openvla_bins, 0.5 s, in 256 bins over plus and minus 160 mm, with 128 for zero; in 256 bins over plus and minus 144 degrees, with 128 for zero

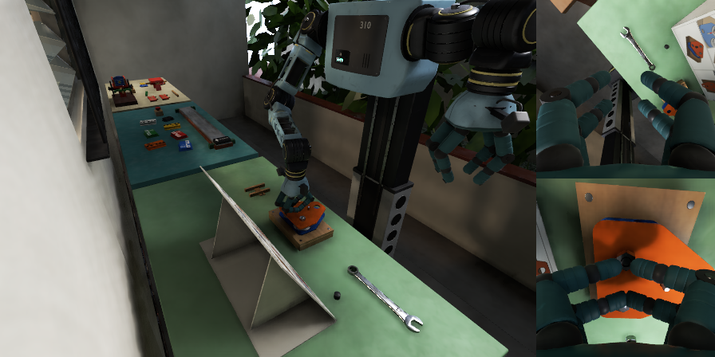R 86 106 920, 3 85 53, 84 -31 45, 6, tips 19 -11 109, 19 12 109, -19 6 107, -19 -5 107. L 327 -13 481, 2 86 50, -99 -6 14, 30, tips 19 23 131, 19 -23 131, -19 -23 131, -19 23 131. Base. Camera 620, -2 -86 -50

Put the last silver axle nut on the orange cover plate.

112 127 131 129 177 156 0 128 128 128 128 128 128 128 128 128 128 128 128 128 128 128 128 128 128 68 128 128 128 128 128 128 128 128 128 128 128 128 128 128 128
